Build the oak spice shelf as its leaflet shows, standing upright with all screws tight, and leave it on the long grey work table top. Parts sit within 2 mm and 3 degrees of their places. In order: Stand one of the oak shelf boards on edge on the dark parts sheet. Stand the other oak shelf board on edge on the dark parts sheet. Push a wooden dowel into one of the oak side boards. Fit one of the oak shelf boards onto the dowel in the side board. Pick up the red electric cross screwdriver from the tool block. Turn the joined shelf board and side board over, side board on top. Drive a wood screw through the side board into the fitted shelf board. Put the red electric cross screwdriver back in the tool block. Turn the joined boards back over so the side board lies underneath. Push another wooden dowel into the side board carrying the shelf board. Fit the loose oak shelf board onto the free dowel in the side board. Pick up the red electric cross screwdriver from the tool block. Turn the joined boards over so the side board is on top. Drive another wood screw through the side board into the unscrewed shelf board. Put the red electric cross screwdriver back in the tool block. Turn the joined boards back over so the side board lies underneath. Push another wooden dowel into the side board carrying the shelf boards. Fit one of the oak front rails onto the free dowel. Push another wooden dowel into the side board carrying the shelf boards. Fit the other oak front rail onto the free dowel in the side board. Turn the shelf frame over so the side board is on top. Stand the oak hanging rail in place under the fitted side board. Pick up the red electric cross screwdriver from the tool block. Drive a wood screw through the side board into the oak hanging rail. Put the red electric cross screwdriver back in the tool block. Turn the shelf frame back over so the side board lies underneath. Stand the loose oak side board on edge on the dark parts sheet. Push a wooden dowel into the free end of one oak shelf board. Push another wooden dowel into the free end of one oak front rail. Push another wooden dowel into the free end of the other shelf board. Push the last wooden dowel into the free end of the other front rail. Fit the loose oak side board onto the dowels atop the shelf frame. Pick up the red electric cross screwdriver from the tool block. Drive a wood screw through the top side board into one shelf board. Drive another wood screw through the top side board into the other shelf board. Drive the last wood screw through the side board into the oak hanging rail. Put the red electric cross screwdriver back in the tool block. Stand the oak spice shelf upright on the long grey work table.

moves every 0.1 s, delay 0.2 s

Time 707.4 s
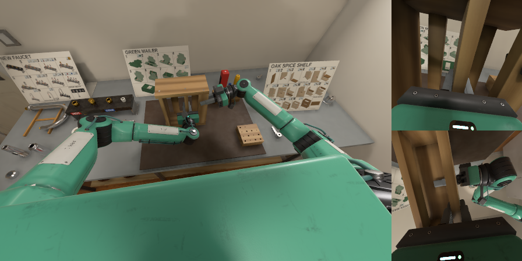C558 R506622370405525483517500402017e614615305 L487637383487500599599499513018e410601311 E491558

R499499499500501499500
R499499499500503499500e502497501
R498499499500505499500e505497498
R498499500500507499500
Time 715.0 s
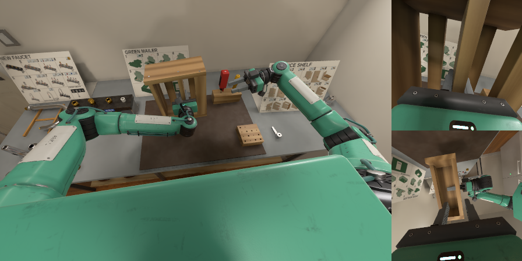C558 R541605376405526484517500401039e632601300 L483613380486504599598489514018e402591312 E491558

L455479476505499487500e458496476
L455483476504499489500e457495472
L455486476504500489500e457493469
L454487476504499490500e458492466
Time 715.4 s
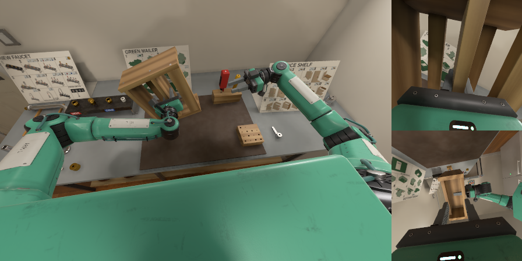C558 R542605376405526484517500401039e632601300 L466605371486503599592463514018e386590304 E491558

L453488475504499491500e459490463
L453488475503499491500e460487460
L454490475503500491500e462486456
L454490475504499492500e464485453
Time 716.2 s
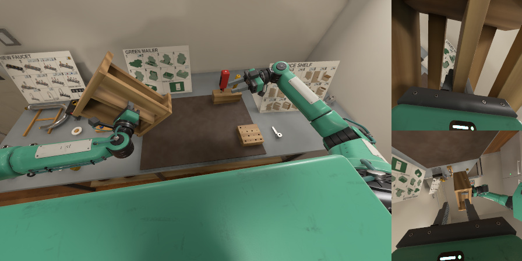C558 R542605376405526484517500401039e632601300 L428600351487502599574434511018e352581268 E491558

L455496474503499491500e483476444
L455497475503499491500e487474445
L455498475503498491500
L457499475503497490500
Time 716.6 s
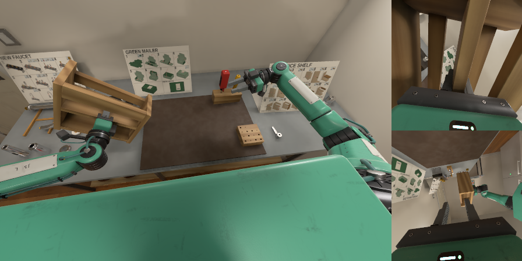C558 R542605377405526484517500401039e632601300 L409600341487502599561421510018e342571243 E491558

L460501477504498489500
L466505481504498485500
L472510484504498482500
L482513488504499479500
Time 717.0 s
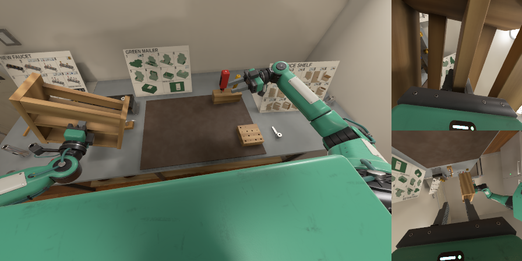C558 R542605377405526484517500401039e632601301 L390602331486501599544410507018e340560221 E491558

L489516492505499479500
L497521496504499482500
L501524498503499487500
L502528499502500493500
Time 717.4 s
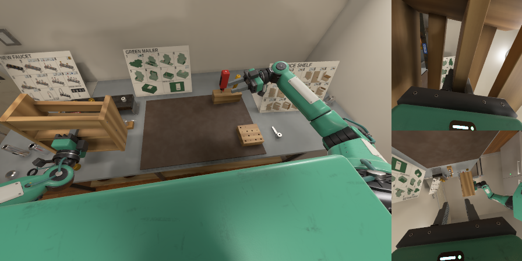C558 R542605377405526484517500401039e632601301 L383611327485501599511401502018e340557216 E491558

L502531498
L502533498
L502531498e501517519
L502526498e502515518
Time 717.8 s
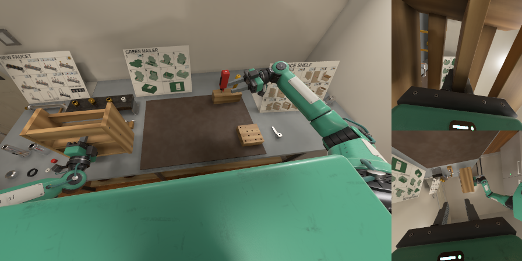C558 R542605377405526484517500401039e632601301 L383625327484501599502400501018e340564223 E491558

R502499498 L502517499
L502510499
L501503498
L502500498
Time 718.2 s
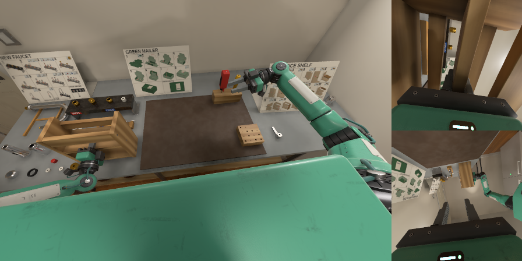C558 R542605377405526484517500401039e633601301 L383637327484501599502400501018e341571230 E491558

L502499499
hold
L501498499
hold
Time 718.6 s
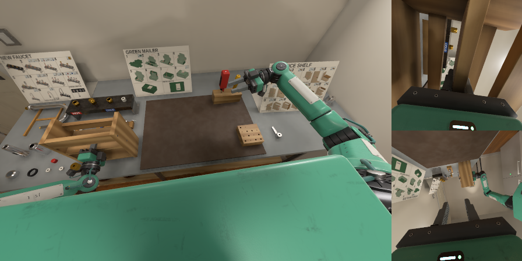C558 R542605377405526484517500401039e632601301 L383639328484500599500400500018e341573231 E491558

hold
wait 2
R503499499
R504499499
hold
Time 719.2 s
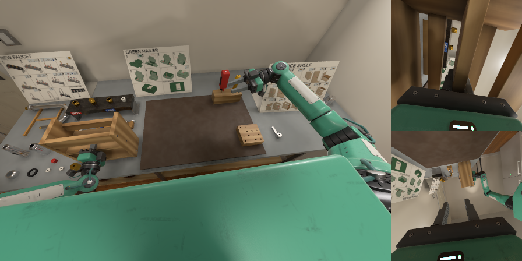C558 R542605377405526484517500401039e632601301 L383639327484500599499400500018e341573231 E491558

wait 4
L502498499
hold
L502499499
L501502500498502501532
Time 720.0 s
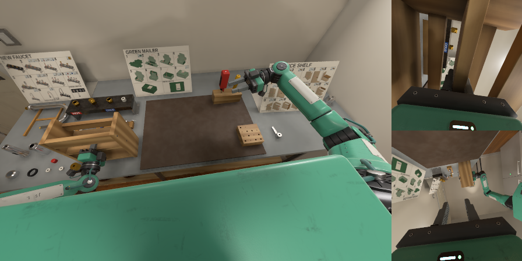C558 R542605377405526484517500401039e633601301 L383639327484500599499400500018e341573231 E491558

hold
hold
L501500498499500501500
L501500497
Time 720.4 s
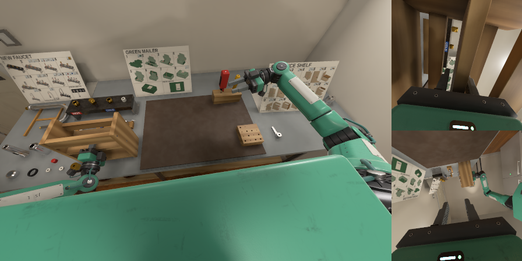C558 R542605377405526484517500401039e632601301 L382639328485500599499400500046e341573232 E491558

L501500490
R501499499 L502499482
L504498470
L506498461
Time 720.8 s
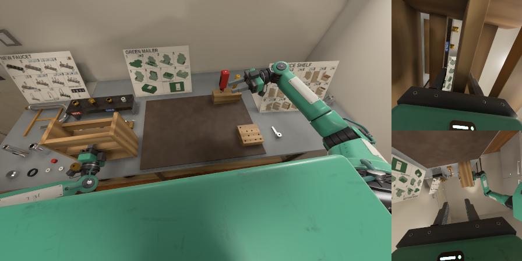C558 R542605377405526484517500401039e632601301 L383640326485501599500400501050e341573231 E491558

L506498457
L506496458
L506486461
L505477466
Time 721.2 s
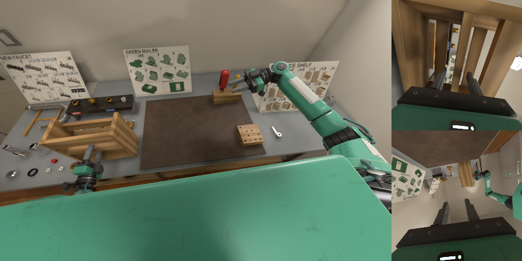C558 R542605377405526484517500401039e632601301 L385639312485501599500400501050e340570225 E491558

L504475474
L503479483
L502488491
hold
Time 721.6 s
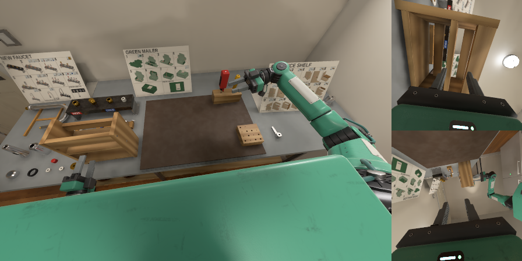C558 R542605377405526484517500401039e632601301 L387632298485501599500400501050e340561217 E491558

hold
hold
hold
hold
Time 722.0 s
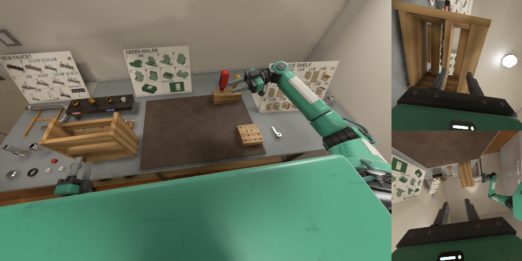C558 R542605377405526484517500401039e632601301 L387629296485501599500400501050e340559215 E491558

L501499499
hold
L501499499
hold
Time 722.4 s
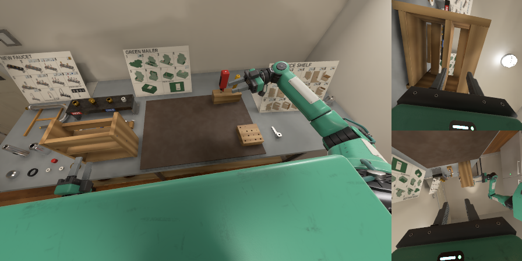C558 R542605377405526484517500401039e632601301 L387629296485501599500400501050e340559215 E491558

hold
hold
hold
hold
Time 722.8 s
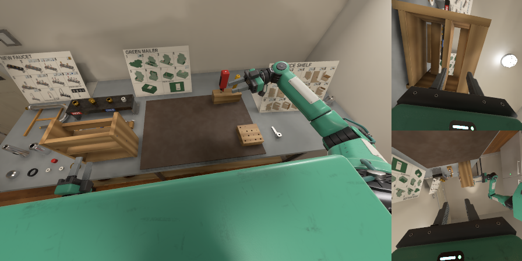C558 R542605377405526484517500401039e632601301 L388629296485501599500400501050e340559215 E491558

done
